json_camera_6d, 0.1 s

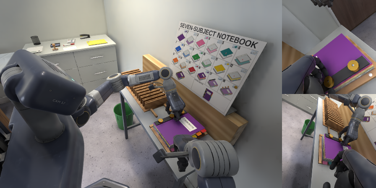R 131 227 497, 1 80 59, -1 -59 80, 19, tips 17 24 106, 17 70 108, 6 44 74, -10 41 66, -21 39 60. L 166 124 753, 0 80 60, -45 -54 72, 19, tips 18 -23 107, 17 -69 108, 7 -44 66, -10 -41 58, -22 -40 52. Base. Camera 594, -1 -80 -60
{"right": {"position": [0.131, 0.227, 0.497], "rotation": [-1.000, 0.017, -0.003, -0.012, -0.594, 0.804], "gripper": 0.019, "thumb": [0.017, 0.024, 0.106], "index": [0.017, 0.070, 0.108], "middle": [0.006, 0.044, 0.074], "ring": [-0.010, 0.041, 0.066], "little": [-0.021, 0.039, 0.060]}, "left": {"position": [0.166, 0.124, 0.753], "rotation": [-0.894, 0.272, -0.356, -0.448, -0.537, 0.715], "gripper": 0.019, "thumb": [0.018, -0.023, 0.107], "index": [0.017, -0.069, 0.108], "middle": [0.007, -0.044, 0.066], "ring": [-0.010, -0.041, 0.058], "little": [-0.022, -0.040, 0.052]}, "base": [0.000, 0.000, 0.000]}

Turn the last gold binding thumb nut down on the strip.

{"right": {"position": [0.130, 0.227, 0.497], "rotation": [-1.000, 0.017, -0.002, -0.012, -0.594, 0.804], "gripper": 0.018, "thumb": [0.017, 0.024, 0.106], "index": [0.017, 0.071, 0.108], "middle": [0.006, 0.044, 0.074], "ring": [-0.010, 0.041, 0.066], "little": [-0.021, 0.039, 0.060]}, "left": {"position": [0.165, 0.123, 0.753], "rotation": [-0.621, 0.467, -0.629, -0.784, -0.366, 0.502], "gripper": 0.018, "thumb": [0.017, -0.023, 0.106], "index": [0.016, -0.070, 0.107], "middle": [0.007, -0.043, 0.073], "ring": [-0.010, -0.041, 0.062], "little": [-0.021, -0.039, 0.056]}, "base": [0.000, 0.000, 0.000]}
